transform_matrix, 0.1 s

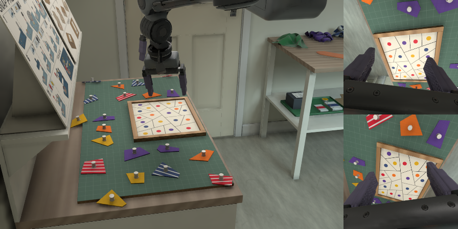R 401 -161 1039, 14 13 -98, -91 -38 -18, 94. L 404 167 1040, -17 -18 -97, 93 -35 -10, 94. Base. Camera 574 1246 1499, -15 -88 -44, -99 17 -1
right matrix: 0.397 -0.907 0.143 0.401 -0.916 -0.381 0.128 -0.161 -0.062 -0.182 -0.981 1.039; gripper: 0.094
left matrix: 0.318 0.934 -0.166 0.404 0.922 -0.345 -0.177 0.167 -0.223 -0.096 -0.970 1.040; gripper: 0.094
base: 0.000 0.000 0.000

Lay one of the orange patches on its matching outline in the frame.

right matrix: 0.397 -0.907 0.144 0.401 -0.916 -0.381 0.129 -0.161 -0.062 -0.183 -0.981 1.022
left matrix: 0.318 0.934 -0.165 0.404 0.922 -0.345 -0.178 0.167 -0.223 -0.096 -0.970 1.023
